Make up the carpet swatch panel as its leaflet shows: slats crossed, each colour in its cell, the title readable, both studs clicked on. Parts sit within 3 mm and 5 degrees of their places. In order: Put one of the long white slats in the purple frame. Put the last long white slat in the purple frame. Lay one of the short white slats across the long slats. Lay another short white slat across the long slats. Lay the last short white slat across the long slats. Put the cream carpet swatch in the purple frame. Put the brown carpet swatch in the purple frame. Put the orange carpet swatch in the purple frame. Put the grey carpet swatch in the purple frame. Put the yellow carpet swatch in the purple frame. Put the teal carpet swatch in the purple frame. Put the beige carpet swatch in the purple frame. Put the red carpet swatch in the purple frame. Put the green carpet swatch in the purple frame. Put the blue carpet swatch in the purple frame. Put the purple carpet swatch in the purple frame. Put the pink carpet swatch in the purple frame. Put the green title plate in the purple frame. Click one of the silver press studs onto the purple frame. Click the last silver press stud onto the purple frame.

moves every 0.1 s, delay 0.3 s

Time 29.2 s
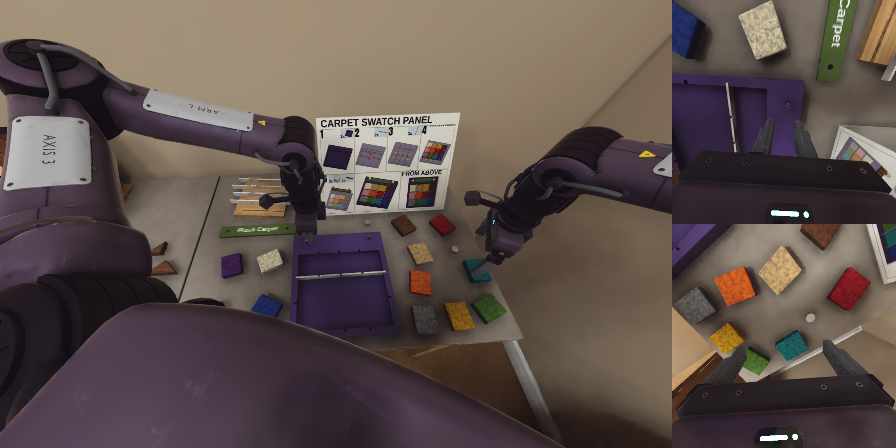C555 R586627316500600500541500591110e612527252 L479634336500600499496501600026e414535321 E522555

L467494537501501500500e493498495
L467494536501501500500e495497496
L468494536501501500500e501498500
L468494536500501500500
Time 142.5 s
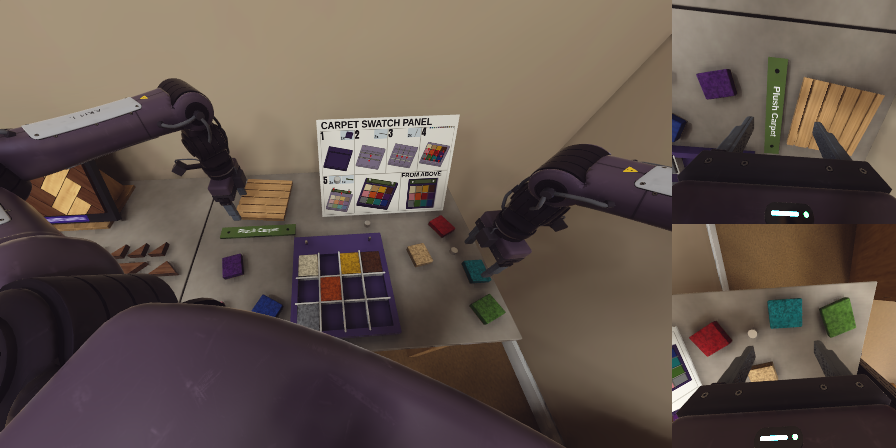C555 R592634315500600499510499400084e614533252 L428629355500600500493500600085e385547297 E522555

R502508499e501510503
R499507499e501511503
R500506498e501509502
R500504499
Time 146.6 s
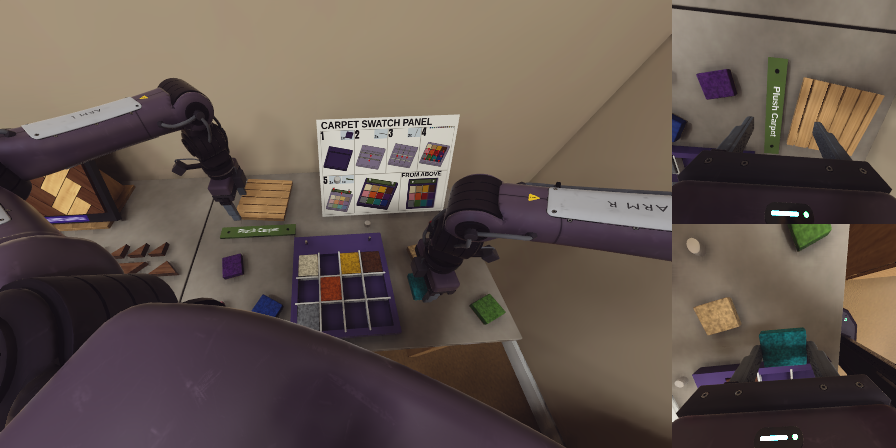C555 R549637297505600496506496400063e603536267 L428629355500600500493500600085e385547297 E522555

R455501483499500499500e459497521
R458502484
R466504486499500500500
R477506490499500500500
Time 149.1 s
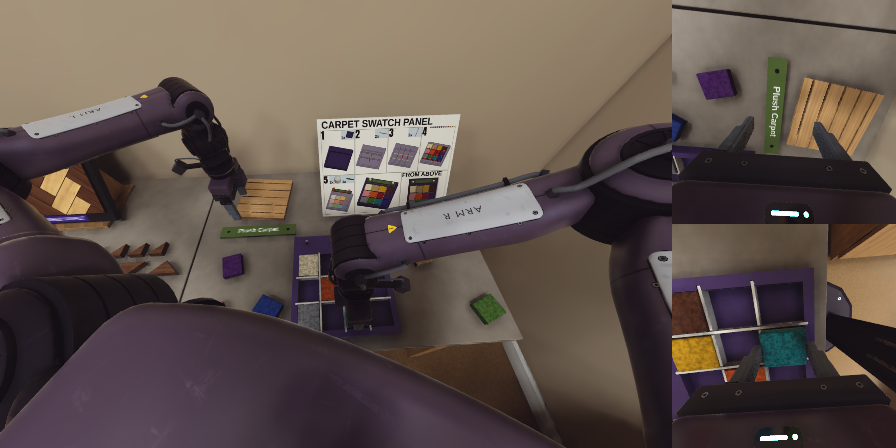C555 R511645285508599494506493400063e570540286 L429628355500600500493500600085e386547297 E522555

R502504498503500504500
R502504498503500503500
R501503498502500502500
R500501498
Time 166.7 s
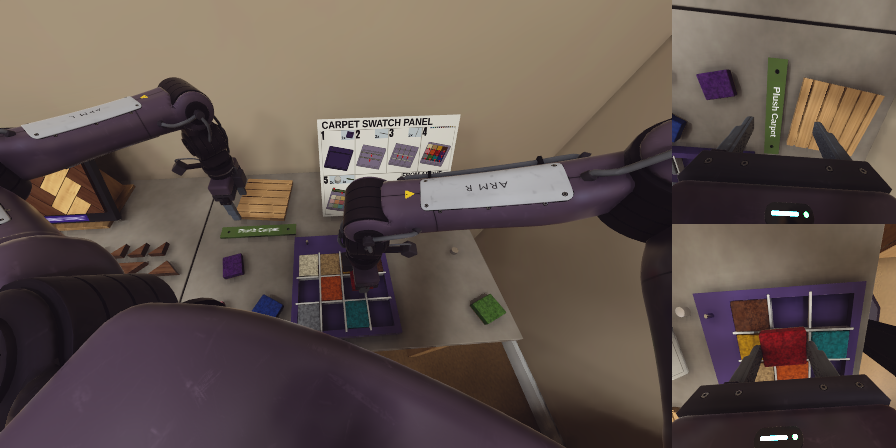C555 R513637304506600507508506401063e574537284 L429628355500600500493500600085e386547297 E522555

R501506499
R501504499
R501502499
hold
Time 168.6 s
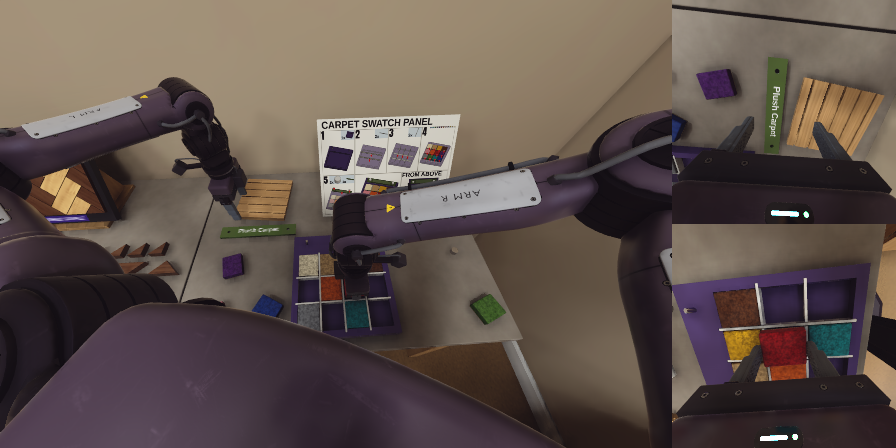C555 R510643302506600507507506400063e569537285 L429628355500600500493500600085e386547297 E522555

R499502498
R499501497
R498500496
R499501497
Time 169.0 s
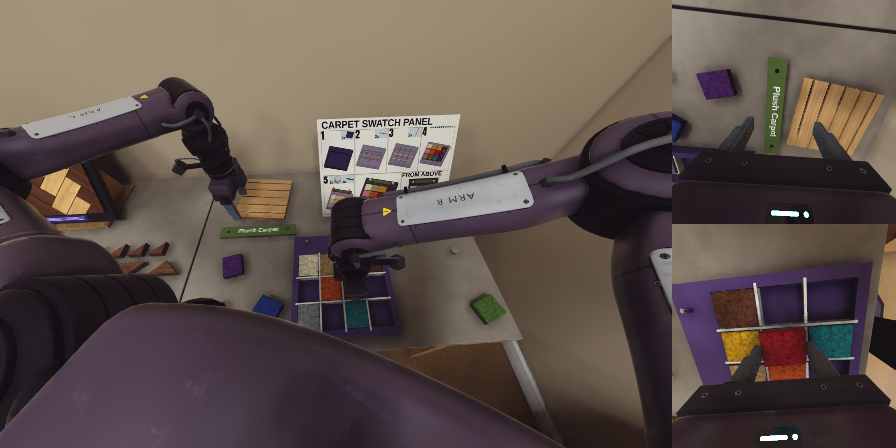C555 R510644302507599507507507400063e568538286 L429628355500600500493500600085e386547297 E522555

R500503498499500501500
R501504499496500503500
R502504499495500504500
R502504499496500504500
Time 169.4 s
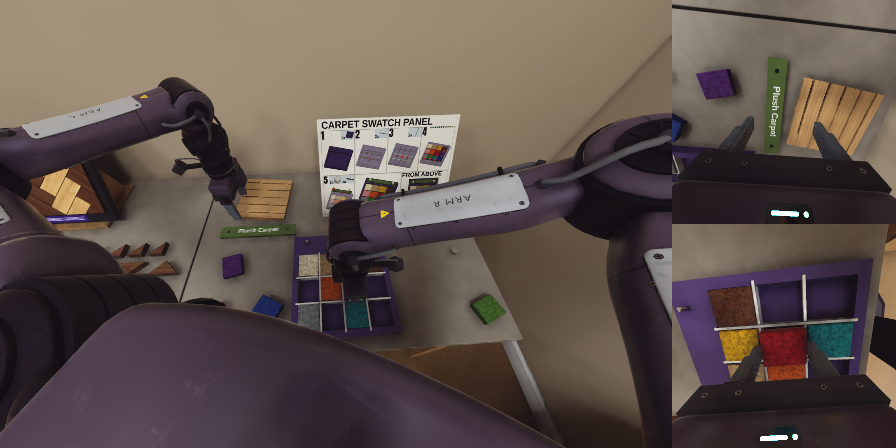C555 R510645301507599508507507401063e567538286 L429628355500600500493500600085e386547297 E522555

R501503499497500504500
R501501499
hold
hold
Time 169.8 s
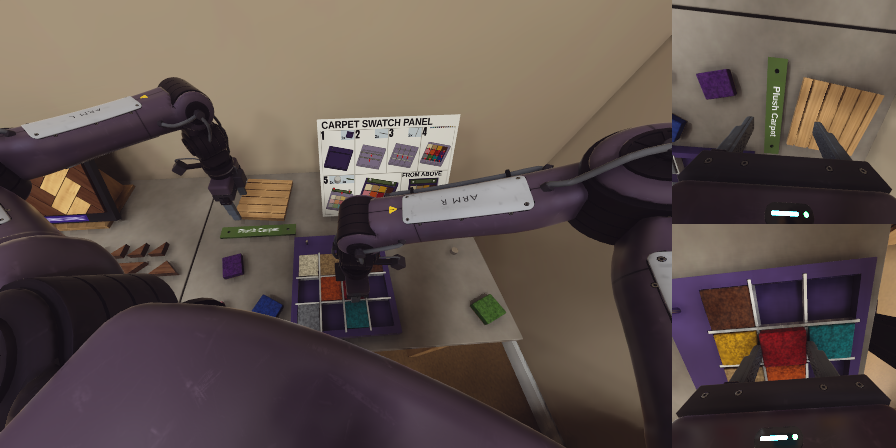C555 R510647301502600502506502400063e571540286 L429628355500600500493500600085e386547297 E522555

R501500499500500500514
R501500499500500500507
hold
R500499499
hold
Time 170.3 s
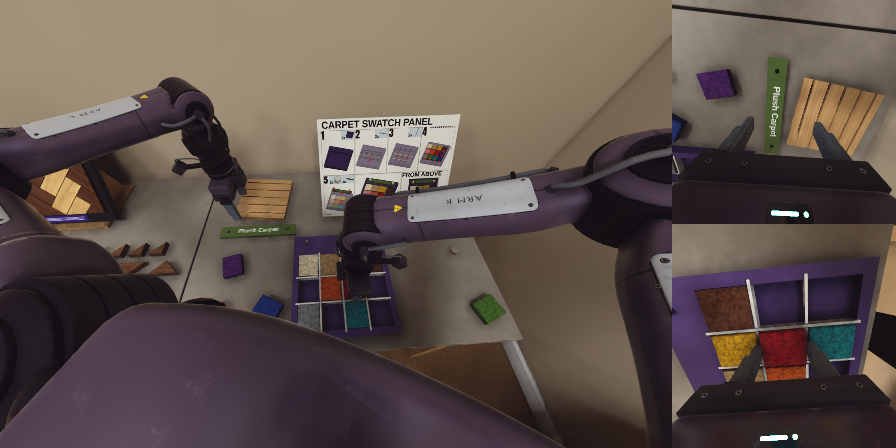C555 R510648302500600500507500400063e572541285 L429628355500600500493500600085e386547297 E522555

hold
hold
hold
R501497499
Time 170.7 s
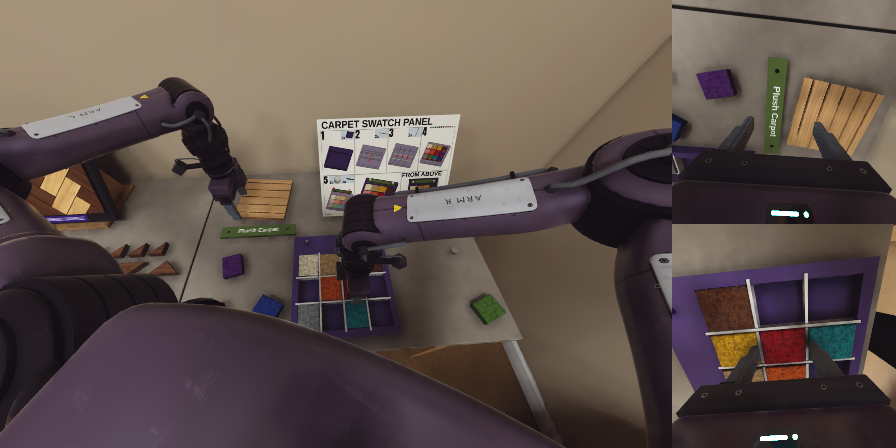C555 R510647302500600500507500400070e572541285 L429628355500600500493500600085e386547297 E522555

R501489499
R505482498500499500500
R519478495500497500500
R534479494500496500504
R543483493500495500500e534482481
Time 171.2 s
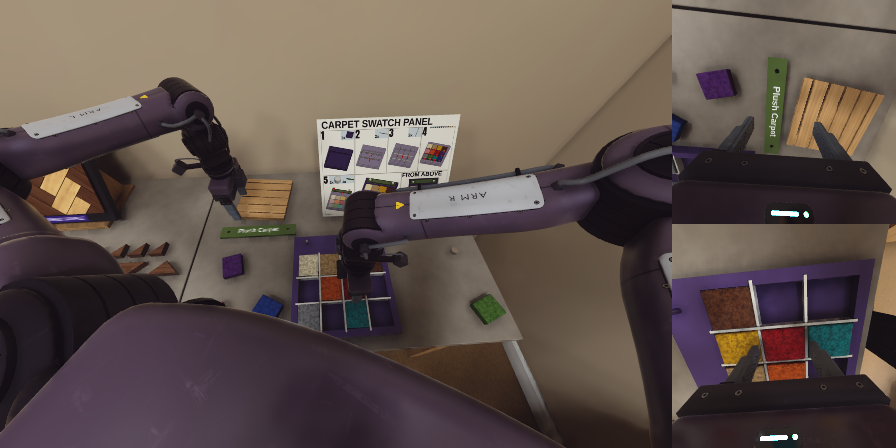C555 R510644302500600500507500400070e573540285 L429628355500600500493500600085e386547297 E522555

R547488492500494500500e536484477
R548492491500494500500e537489474
R548494491500494499500e536491472
R549495492500495499500e532493471
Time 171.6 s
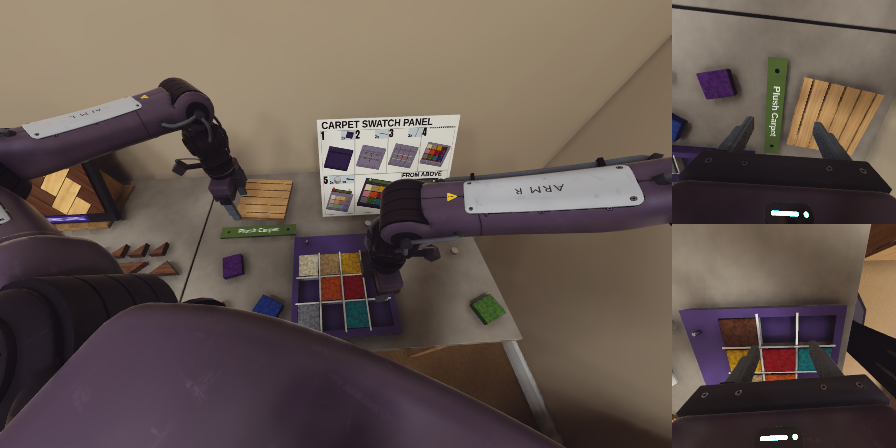C555 R525636299500600501514501401074e585533279 L429629355500600500493500600085e385547297 E522555

R549496492499495500500e531495468
R549497492499494500500e530496466
R550498492500494500500e525498466
R549498491500495499500
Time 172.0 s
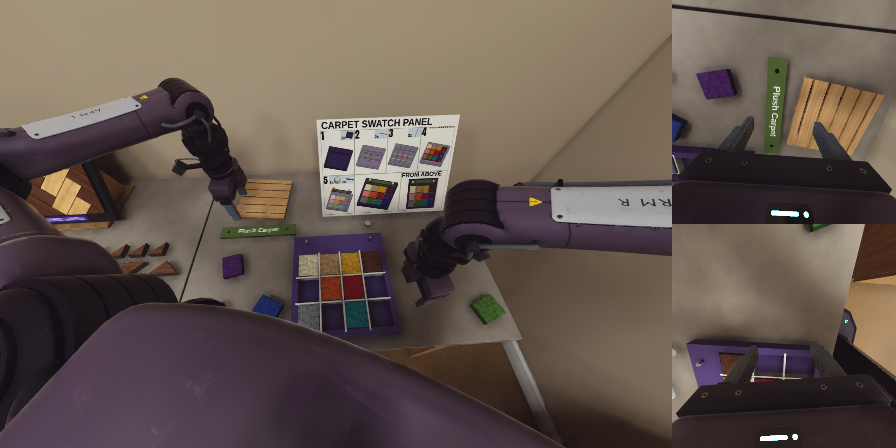C555 R547634296500600501522500402074e601528266 L428629355500600500493500600085e385547297 E522555

R549499491500495499500e524509464
R549500492500494500500e523514463
R549501492500494500500e519513464
R547502492500495499500e515517469
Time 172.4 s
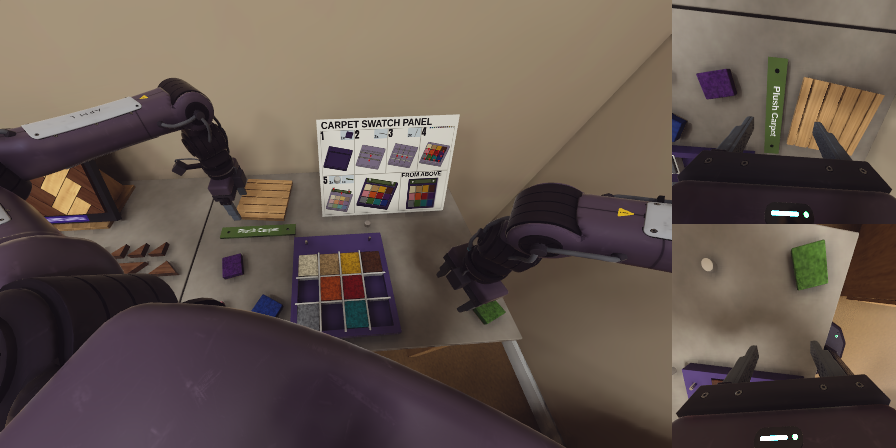C555 R568633293500600500531500405074e613527249 L428628355500600500493500600085e385547297 E522555

R542503492500496499500e511514474
R532504494500496500500
R522506496
R510508498500499499500
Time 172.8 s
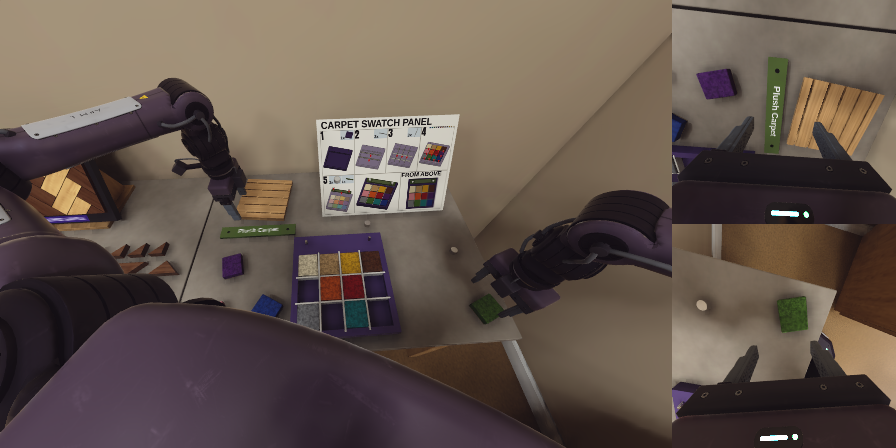C555 R589634290500600500538500408074e622534233 L428628355500600500493500600085e385547297 E522555

R502508499
R500507499
R500506499e501506502
R500504499e501508502
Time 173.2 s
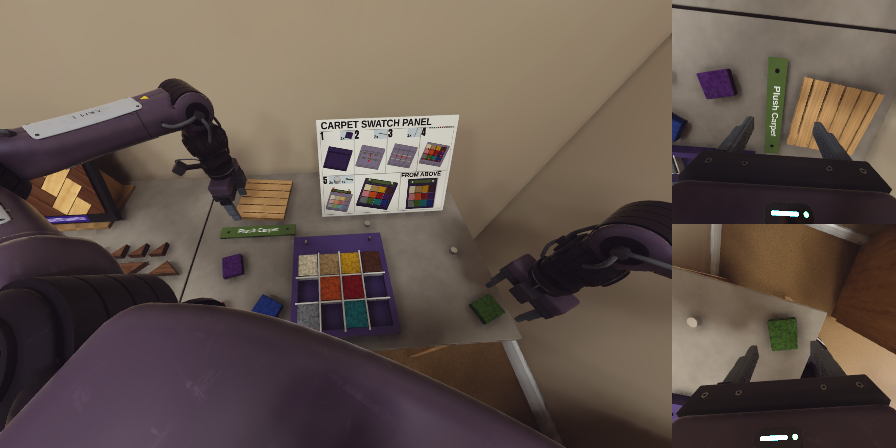C555 R597637289500600500541500409074e624537227 L428629355500600500493500600085e385547298 E522555

R500502499e501506501
hold
R500500499
hold
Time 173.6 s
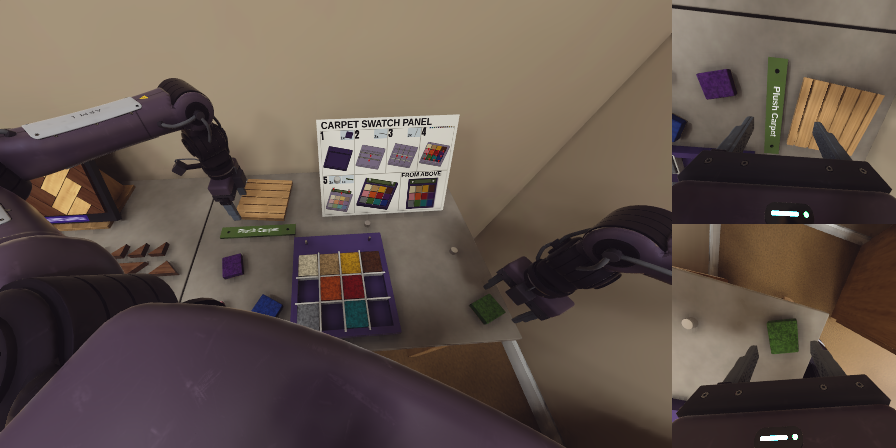C555 R597640289501600500541500409074e625539228 L428628355500600500493500600085e385547297 E522555

hold
R499507498
R498514498
R498520499
R499524499e501516506
R500521499500500501500e501519504
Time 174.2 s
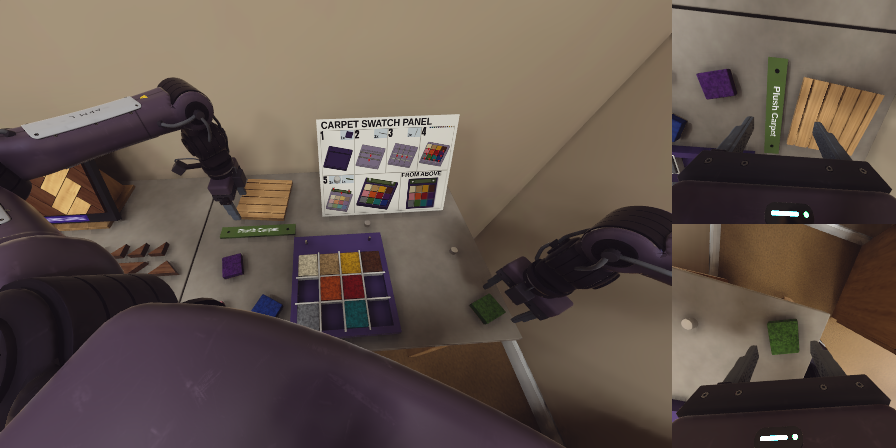C555 R597641289501600500541500409074e625540228 L428628355500600500493500600085e385547297 E522555

R500514498e501511502
R500506499e500506502
Re500503501
hold
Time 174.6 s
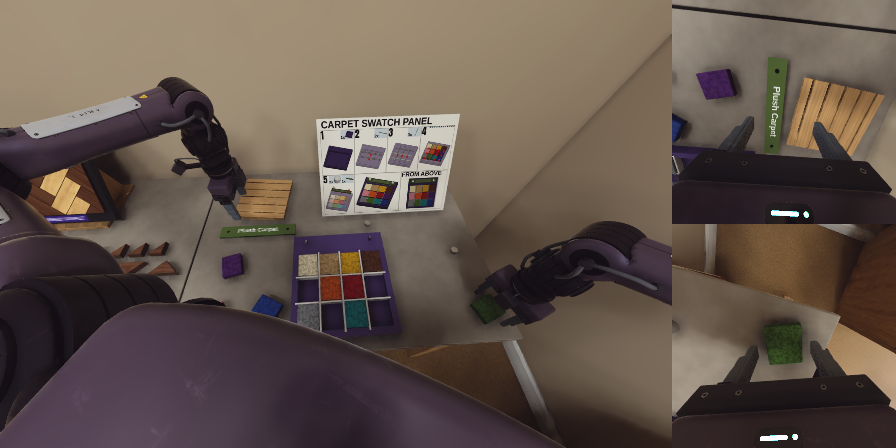C555 R596650289500600499541500409074e625546230 L428628355500600500493500600085e385547297 E522555

R500499499500500500467
hold
hold
hold
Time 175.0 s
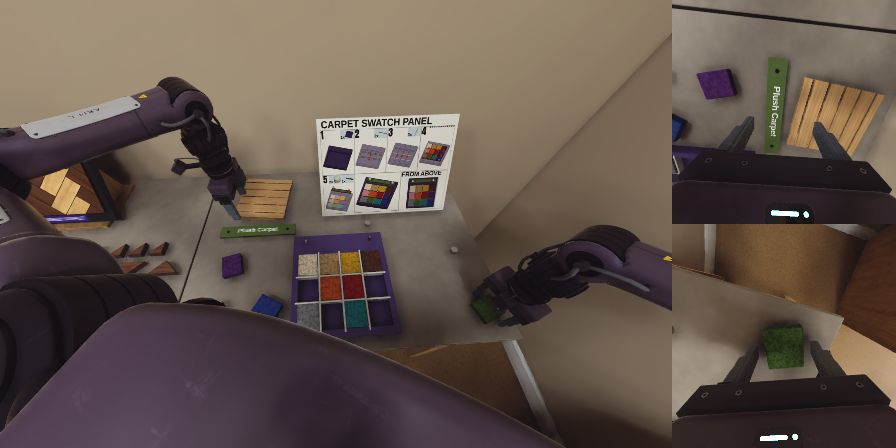C555 R596652289500600500541500409074e625547230 L428628355500600500493500600085e385547297 E522555

hold
hold
hold
hold
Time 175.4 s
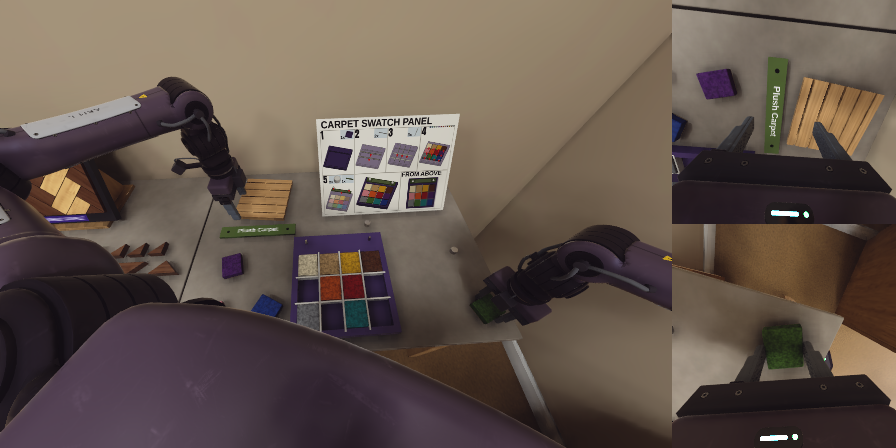C555 R596652289500600500541500409054e625547230 L428628355500600500493500600085e385547297 E522555

R499490499501498500500
R494480499501496500500
R478476497500491501500
R460478496500485501500
R450483497500482501500e492489526
R447487497500482502500e490489530
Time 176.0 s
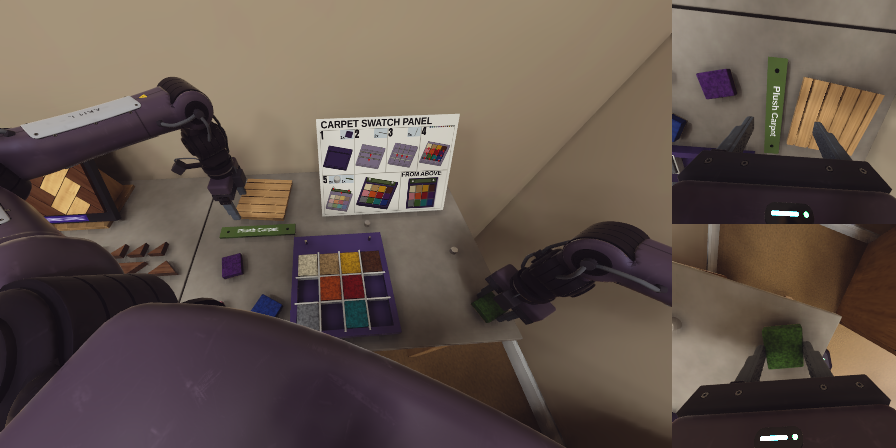C555 R595648289500600501544501410053e625546229 L428628355500600500493500600085e385547297 E522555

R446490497500482502500
R446493496500482502500
R446494495500482502500
R446495495500482502500
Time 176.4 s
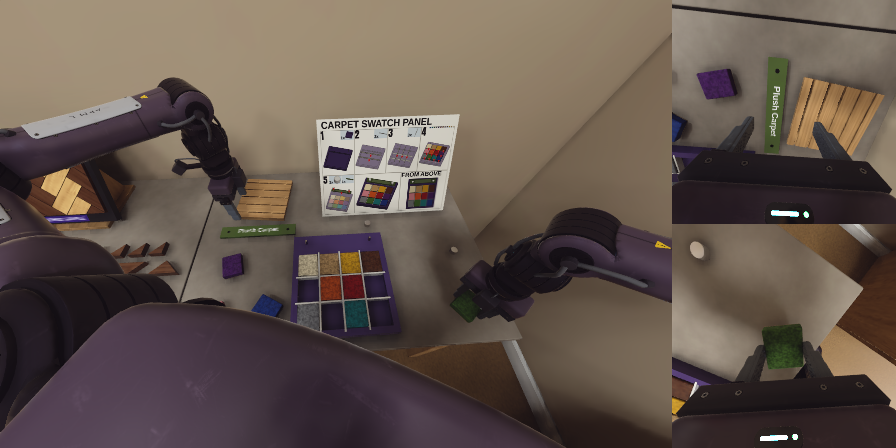C555 R575640288498600500565502424053e623542238 L428628355500600500493500600085e385547297 E522555

R446496496500482502500e470496542
R446497496499482502500
R446497496499482502500
R446498495500482502500
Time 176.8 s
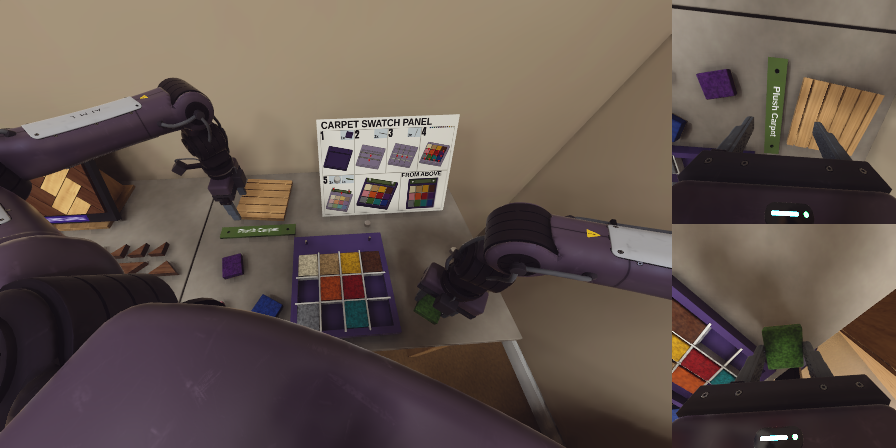C555 R554638286496600499582503442053e614541255 L428628355500600500493500600085e385547297 E522555

R447499495500482502500
R447499495499482502500
R448500496499482502500e452501525
R451502496499484501500
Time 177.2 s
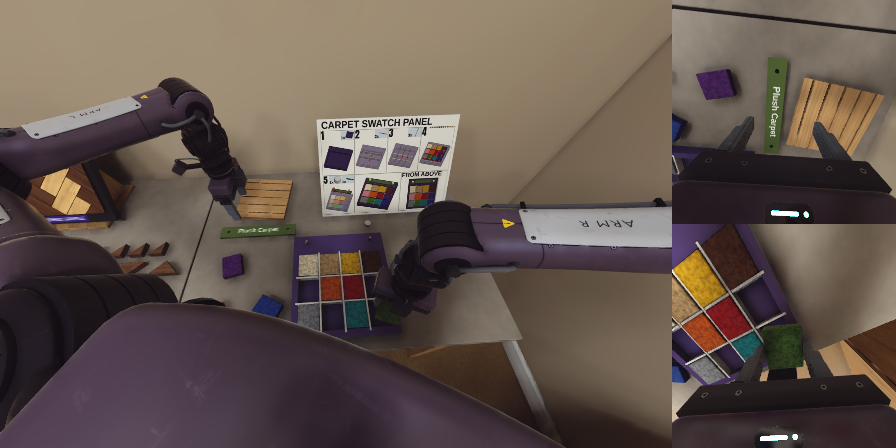C555 R527636285494600497595505471053e597540273 L428628355500600500493500600085e385547297 E522555

R461504496500487501500
R473506496500490501500
R487508498500495501500
R497509499
